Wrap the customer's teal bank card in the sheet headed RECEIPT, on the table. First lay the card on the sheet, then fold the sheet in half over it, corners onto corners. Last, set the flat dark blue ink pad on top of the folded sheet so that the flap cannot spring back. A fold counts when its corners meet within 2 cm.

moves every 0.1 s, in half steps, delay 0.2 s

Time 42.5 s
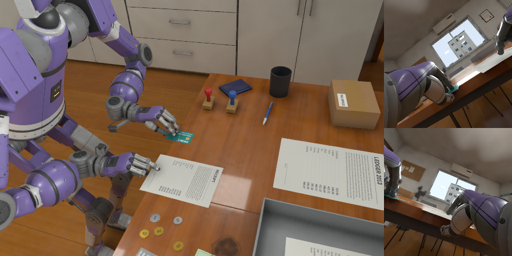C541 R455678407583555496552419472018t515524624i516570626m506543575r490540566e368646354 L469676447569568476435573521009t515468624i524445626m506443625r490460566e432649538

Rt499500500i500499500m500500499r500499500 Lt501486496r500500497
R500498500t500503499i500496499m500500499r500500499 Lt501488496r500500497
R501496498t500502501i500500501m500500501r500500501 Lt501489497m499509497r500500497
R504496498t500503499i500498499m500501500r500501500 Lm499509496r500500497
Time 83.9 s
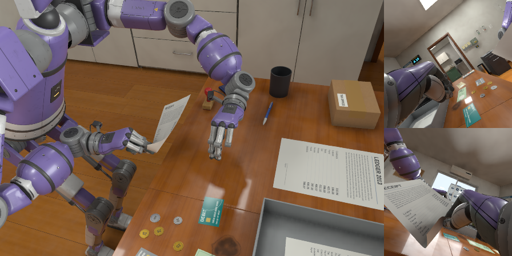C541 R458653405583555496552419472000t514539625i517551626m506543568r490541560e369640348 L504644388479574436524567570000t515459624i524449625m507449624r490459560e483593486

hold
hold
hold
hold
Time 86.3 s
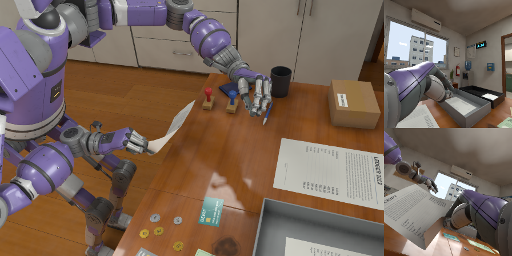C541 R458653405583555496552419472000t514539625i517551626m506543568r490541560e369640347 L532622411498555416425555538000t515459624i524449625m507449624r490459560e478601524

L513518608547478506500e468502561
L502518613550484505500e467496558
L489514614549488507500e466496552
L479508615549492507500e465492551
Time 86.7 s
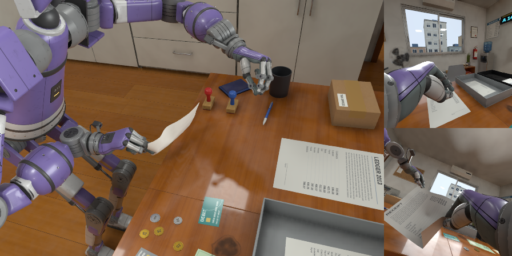C541 R458653405583555496552419472000t514539625i517551626m506543568r490541560e369640348 L535626436506578438415537538000t515459624i524449625m507449624r490459560e471601538

L472506612548494509500e467490545
L467504608545496509500e467490541
L465502600543500508500e472486534
L468502589539502507500e476488527
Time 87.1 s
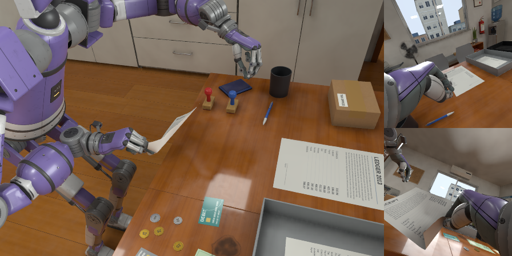C541 R458653405583555496552419472000t514539625i517551626m506543568r490541560e369640348 L530627461505594468412519543000t515459624i524449625m507449624r490459560e463599548

L472498576535502505500e481492521
L476498563531502504500e484494516
L481498548522502503500e486498513
L488500531514500505500
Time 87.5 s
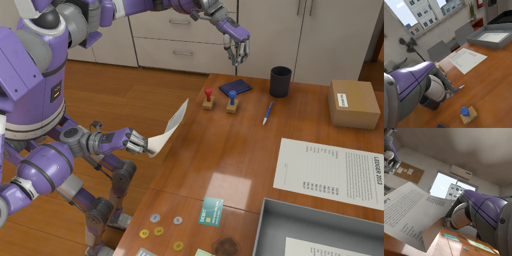C541 R458653405583555496552419472000t514539625i517551626m506543568r490541560e369640348 L524627480502600493412505547000t515459624i524449625m507449624r490459560e458597554

L494500515508500503500
hold
hold
hold
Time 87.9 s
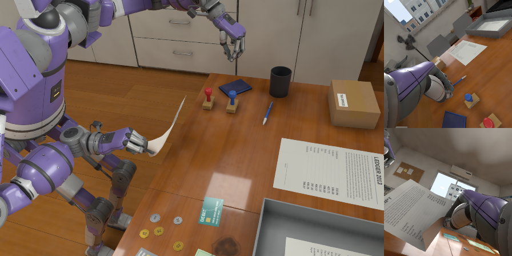C541 R458653405583555496552419472000t514539625i517551626m506543568r490541560e369640348 L522627484500600500412500548000t515459624i524449625m507449624r490459560e457597555

hold
hold
L500500500
hold
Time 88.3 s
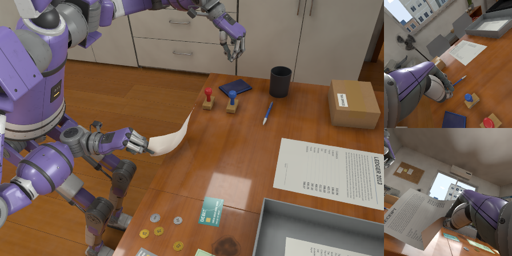C541 R458653405583555496552419472000t514539625i517551626m506543568r490541560e369640348 L522627484500600500412500548000t515459624i524449625m507449624r490459560e457597555

hold
hold
hold
hold
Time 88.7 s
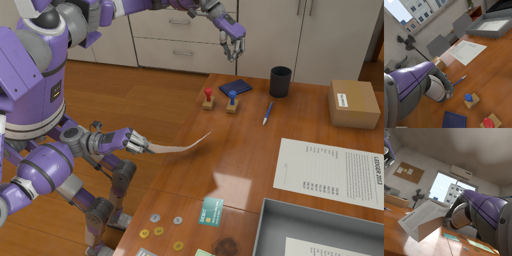C541 R458653405583555496552419472000t514539625i517551626m506543568r490541560e369640348 L522627484500600500412500548000t515459624i524449625m507449624r490459560e457597555

hold
hold
hold
hold
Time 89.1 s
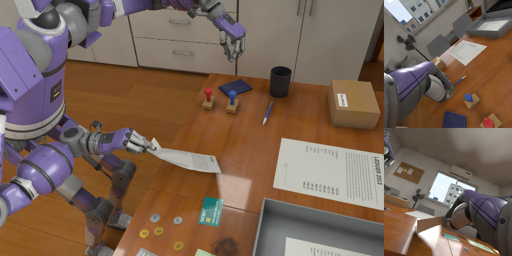C541 R458653405583555496552419472000t514539625i517551626m506543568r490541560e369640348 L522627484500600500412500548000t515459624i524449625m507449624r490459560e457597555

hold
hold
hold
hold
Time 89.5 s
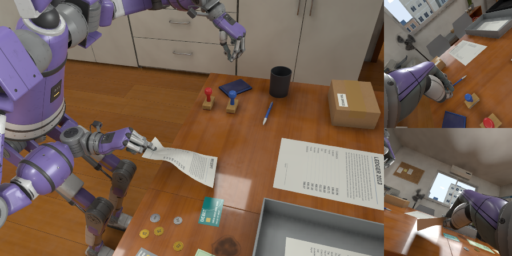C541 R458653405583555496552419472000t514539625i517551626m506543568r490541560e369640348 L522627484500600500412500548000t515459624i524449625m507449624r490459560e457597555

hold
hold
hold
hold
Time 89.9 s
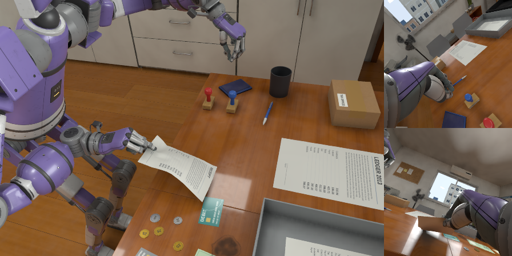C541 R458653405583555496552419472000t514539625i517551626m506543568r490541560e369640348 L522627484500600500412500548000t515459624i524449625m507449624r490459560e457597555

hold
hold
hold
hold
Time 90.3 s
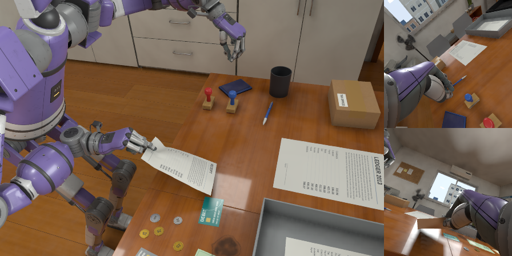C541 R458653405583555496552419472000t514539625i517551626m506543568r490541560e369640348 L522627484500600500412500548000t515459624i524449625m507449624r490459560e457597555

hold
hold
hold
hold
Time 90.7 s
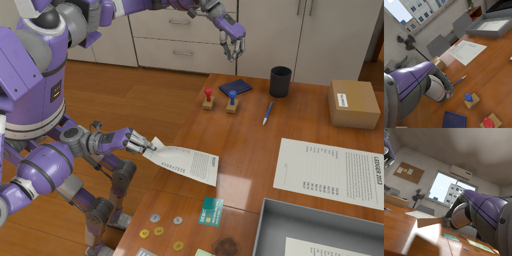C541 R458653405583555496552419472000t514539625i517551626m506543568r490541560e369640348 L522627484500600500412500548000t515459624i524449625m507449624r490459560e457597555

hold
hold
hold
hold
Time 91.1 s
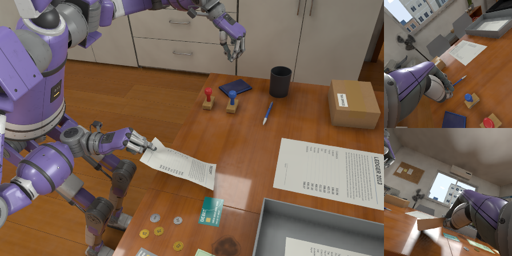C541 R458653405583555496552419472000t514539625i517551626m506543568r490541560e369640348 L522627484500600500412500548000t515459624i524449625m507449624r490459560e457597555

hold
hold
hold
hold
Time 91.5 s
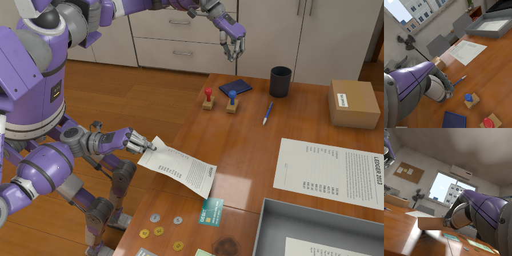C541 R458653405583555496552419472000t514539625i517551626m506543568r490541560e369640348 L522627484500600500412500548000t515459624i524449625m507449624r490459560e457597555

hold
hold
hold
hold
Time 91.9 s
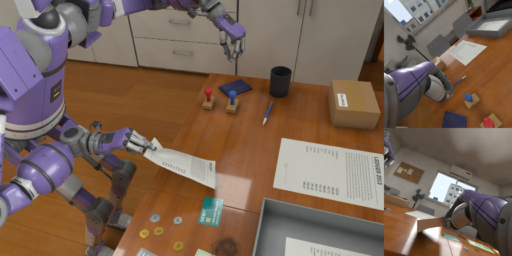C541 R458653405583555496552419472000t514539625i517551626m506543568r490541560e369640348 L522627484500600500412500548000t515459624i524449625m507449624r490459560e457597555

hold
hold
hold
hold
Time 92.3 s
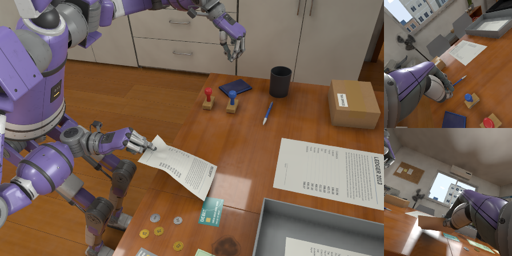C541 R458653405583555496552419472000t514539625i517551626m506543568r490541560e369640348 L522627484500600500412500548000t515459624i524449625m507449624r490459560e457597555

hold
hold
hold
hold
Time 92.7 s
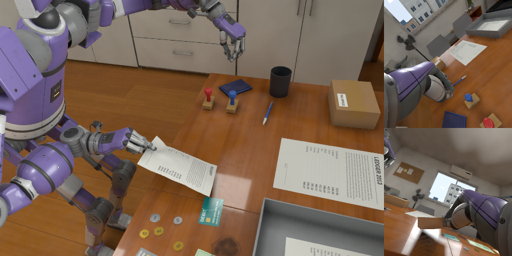C541 R458653405583555496552419472000t514539625i517551626m506543568r490541560e369640348 L522627484500600500412500548000t515459624i524449625m507449624r490459560e457597555

hold
hold
hold
hold
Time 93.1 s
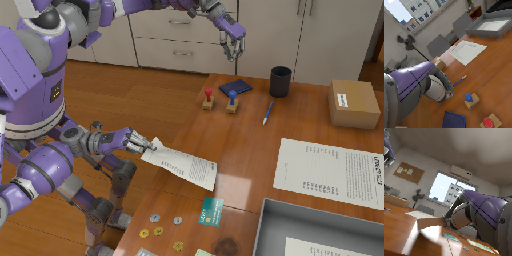C541 R458653405583555496552419472000t514539625i517551626m506543568r490541560e369640348 L522627484500600500412500548000t515459624i524449625m507449624r490459560e457597555

hold
hold
hold
hold
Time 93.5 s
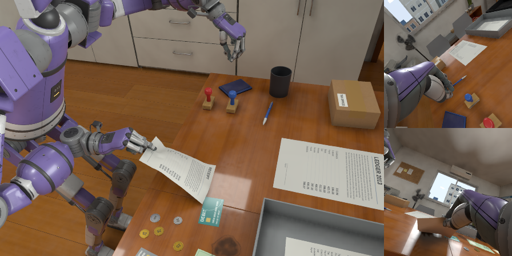C541 R458653405583555496552419472000t514539625i517551626m506543568r490541560e369640348 L522627484500600500412500548000t515459624i524449625m507449624r490459560e457597555

hold
hold
hold
hold
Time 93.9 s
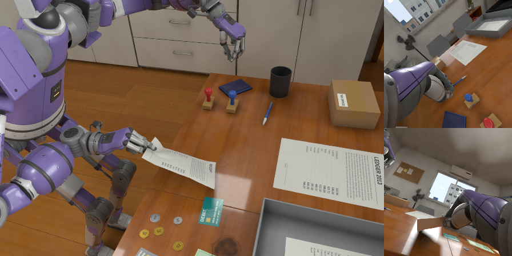C541 R458653405583555496552419472000t514539625i517551626m506543568r490541560e369640348 L522627484500600500412500548000t515459624i524449625m507449624r490459560e457597555

hold
hold
hold
hold
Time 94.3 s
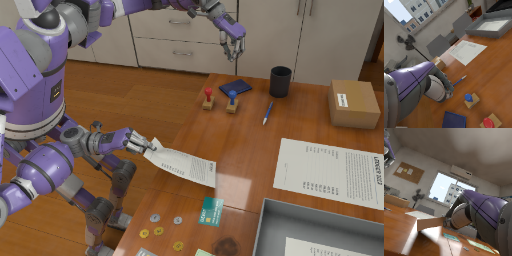C541 R458653405583555496552419472000t514539625i517551626m506543568r490541560e369640348 L522627484500600500412500548000t515459624i524449625m507449624r490459560e457597555

hold
hold
hold
hold
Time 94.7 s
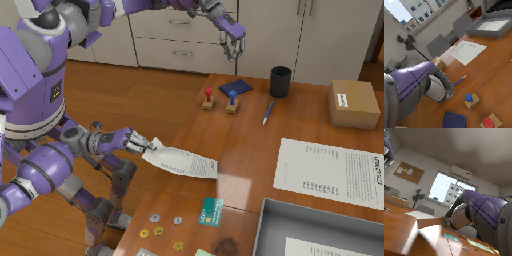C541 R458653405583555496552419472000t514539625i517551626m506543568r490541560e369640348 L522627484500600500412500548000t515459624i524449625m507449624r490459560e457597555

hold
hold
hold
hold
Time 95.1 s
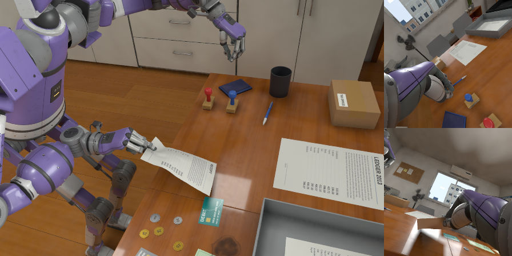C541 R458653405583555496552419472000t514539625i517551626m506543568r490541560e369640348 L522627484500600500412500548000t515459624i524449625m507449624r490459560e457597555

hold
hold
hold
hold
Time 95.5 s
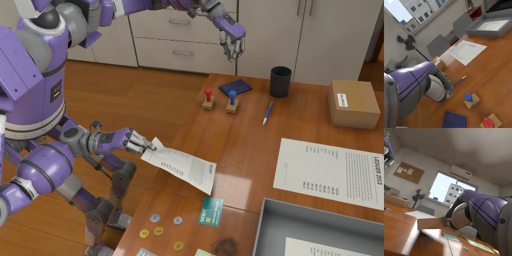C541 R458653405583555496552419472000t514539625i517551626m506543568r490541560e369640348 L522627484500600500412500548000t515459624i524449625m507449624r490459560e457597555

hold
hold
hold
hold
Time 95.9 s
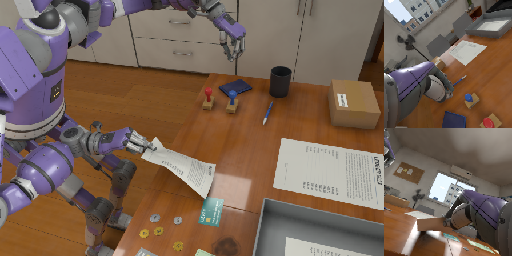C541 R458653405583555496552419472000t514539625i517551626m506543568r490541560e369640348 L522627484500600500412500548000t515459624i524449625m507449624r490459560e457597555

hold
hold
hold
hold
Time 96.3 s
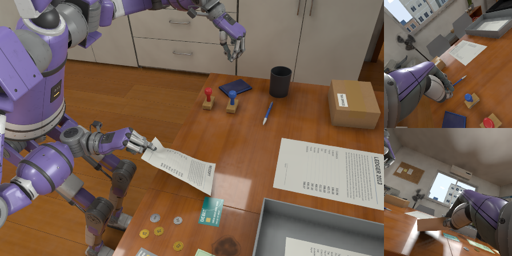C541 R458653405583555496552419472000t513539625i517551626m506543568r490541560e369640348 L522627484500600500412500548000t515459624i524449625m507449624r490459560e457597555

hold
hold
hold
hold
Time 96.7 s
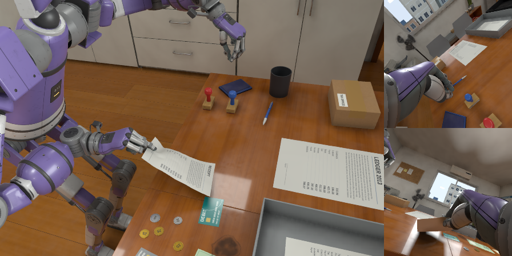C541 R458653405583555496552419472000t513539625i517551626m506543568r490541560e369640348 L522627484500600500412500548000t515459624i524449625m507449624r490459560e457597555

hold
hold
hold
hold
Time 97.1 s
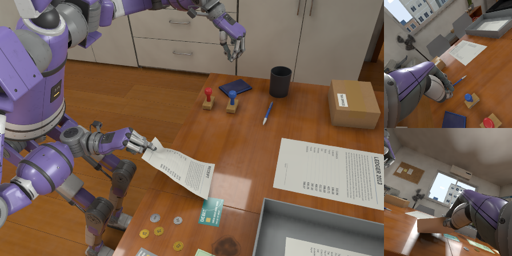C541 R458653405583555496552419472000t513539625i517551626m506543568r490541560e369640348 L522627484500600500412500548000t515459624i524449625m507449624r490459560e457597555

hold
hold
hold
hold
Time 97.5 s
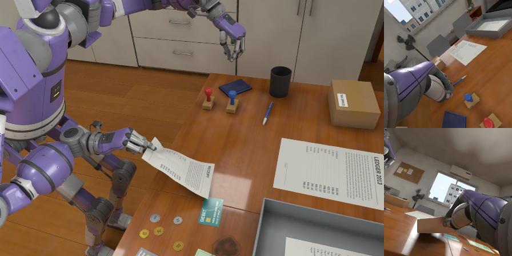C541 R458653405583555496552419472000t513539625i517551626m506543568r490541560e369640348 L522627484500600500412500548000t515459624i524449625m507449624r490459560e457597555

hold
hold
hold
hold
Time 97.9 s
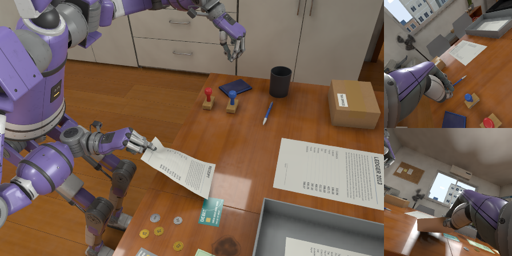C541 R458653405583555496552419472000t513539625i517551626m506543568r490541560e369640348 L522627484500600500412500548000t515459624i524449625m507449624r490459560e457597555

hold
hold
hold
hold
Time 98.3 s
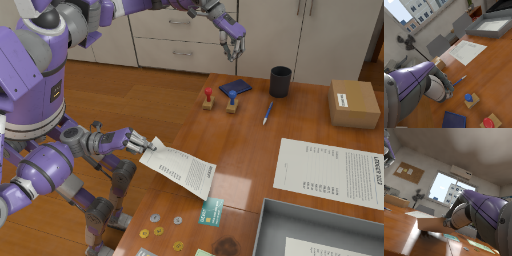C541 R458653405583555496552419472000t513539625i517551626m506543568r490541560e369640348 L522627484500600500412500548000t515459624i524449625m507449624r490459560e457597555

hold
hold
hold
hold
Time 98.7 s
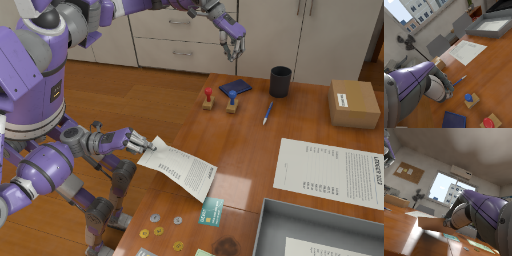C541 R458653405583555496552419472000t513539625i517551626m506543568r490541560e369640348 L522627484500600500412500548000t515459624i524449625m507449624r490459560e457597555

hold
hold
hold
hold
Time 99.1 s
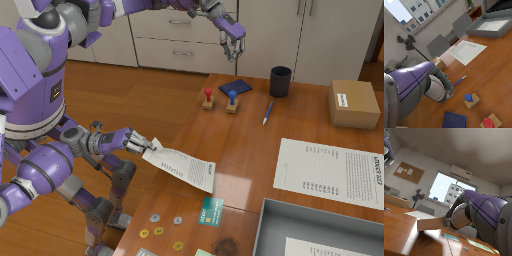C541 R458653405583555496552419472000t513539625i517551626m506543568r490541560e369640348 L522627484500600500412500548000t515459624i524449625m507449624r490459560e457597555

hold
hold
hold
hold
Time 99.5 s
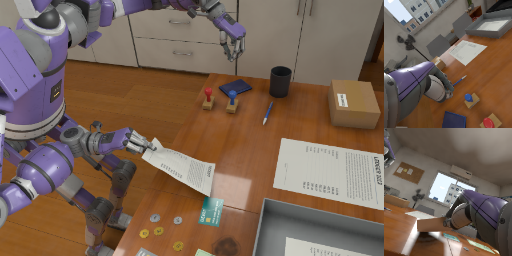C541 R458653405583555496552419472000t513539625i517551626m506543568r490541560e369640348 L522627484500600500412500548000t515459624i524449625m507449624r490459560e457597555

hold
hold
hold
hold
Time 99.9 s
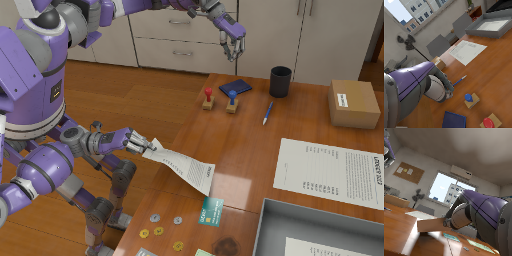C541 R458653405583555496552419472000t513539625i517551626m506543568r490541560e369640348 L522627484500600500412500548000t515459624i524449625m507449624r490459560e457597555

R503502514
R505504528e518522520
R508512537
R509522543
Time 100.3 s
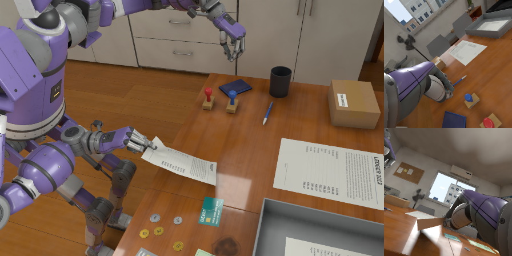C541 R459653408583555496552419472000t513539625i517551626m506543568r490541560e371642350 L522627484500600500412500548000t515459624i524449625m507449624r490459560e457597555

R507534543
R504546539
R502552528
R498554518e504514519
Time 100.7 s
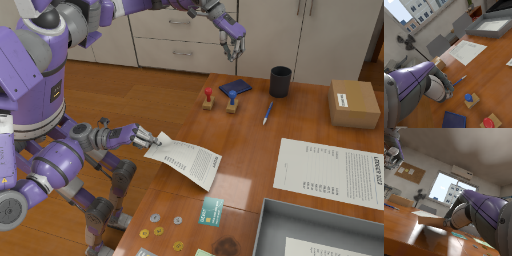C541 R461661417583555496552419472000t513539625i517551626m506543568r490541560e374650358 L522627484500600500412500548000t515459624i524449625m507449624r490459560e457597555

R494550508e502508511
R495542504e500506507
R497530501
R498520499
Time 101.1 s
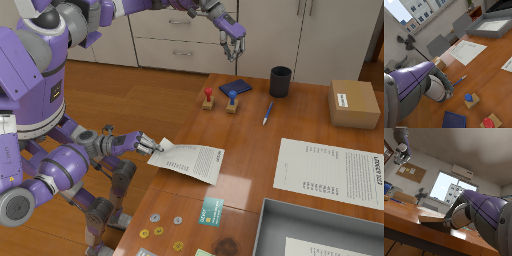C541 R460671420583555496552419472000t513539625i517551626m506543568r490541560e374652361 L522627484500600500412500548000t515459624i524449625m507449624r490459560e457597555

R500510500t502505498i500497499m500500501r500500501
Rt502499499i499504500m500500504r500499504
Rt502494500i499509500m500500506r500499506
Rt502494500i499510500m500500505
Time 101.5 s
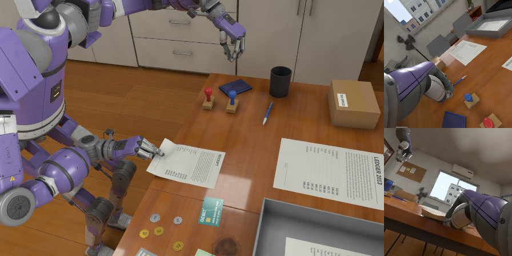C541 R460674420583555496552419472000t513539625i517552626m506543569r490541561e374653362 L522627484500600500412500548000t515459624i524449625m507449624r490459560e457597555

hold
Ri499503500
hold
Rt500498500i500502500
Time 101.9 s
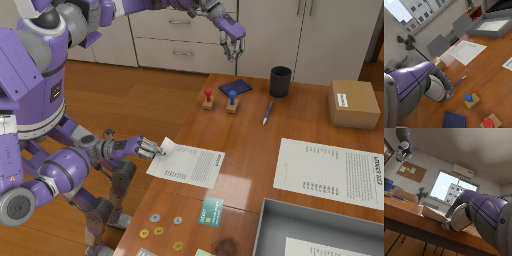C541 R460674420583555496552419472004t515533625i515561625m506543574r490540566e374653362 L522627484500600500412500548000t515459624i524449625m507449624r490459560e457597555

Rt500493500i500507500
hold
hold
hold
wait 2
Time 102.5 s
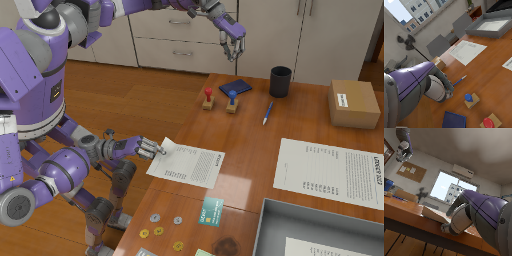C541 R460674420583555496552419472014t515526625i516568625m506543574r490540566e374653362 L522627484500600500412500548000t515459624i524449625m507449624r490459560e457597555

hold
L496504478500506500500t500499500i500499500m500499500r500500501
L491508450500512500500t500507501i501492501m500492501r500500503
L485512419500516500500t500515501i501488501m501484501r500501505
L481516397500522500500t500517501i500485501m500483501r500501505
L480518389500524500500i499488500
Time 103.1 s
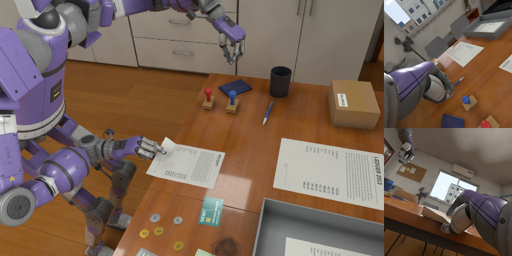C541 R460674420583555496552419472014t515526625i516568625m506543574r490540566e374653362 L521629477500600500415500553002t515462624i524445625m507444625r490459562e462599550

L480520389500524500500i499492500e547518432
L478522388500524500500e544518426
L478522388498524499500e539520422
L478524388498526499500e535520422
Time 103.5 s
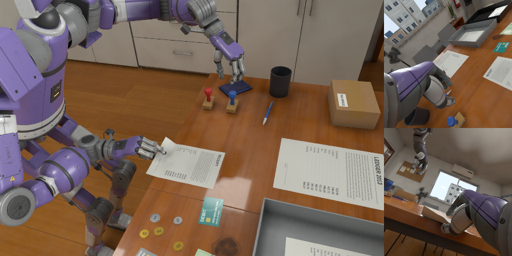C541 R460674420583555496552419472014t515526625i516568625m506543574r490540566e374653362 L516633453500600500426500567031t515476625i524431625m507430626r490460566e472604535

L480524389498526499500e530518418
L481528390498524499500e525518415
L480530392498524499500
L480532392498524499500
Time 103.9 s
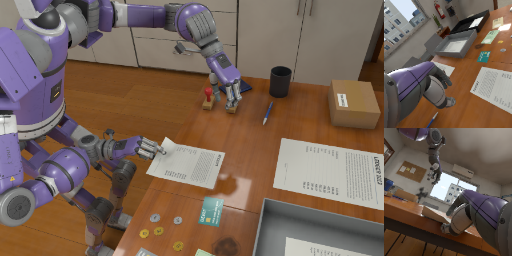C541 R460674420583555496552419472014t515526625i516568625m506543574r490540566e374653362 L511638429500600500439500580032t515477625i524430626m507430626r490460566e478608517

L481536394500524500500
L481540394498524499500
L481544394498524499500
L483548398498524499500e490510408
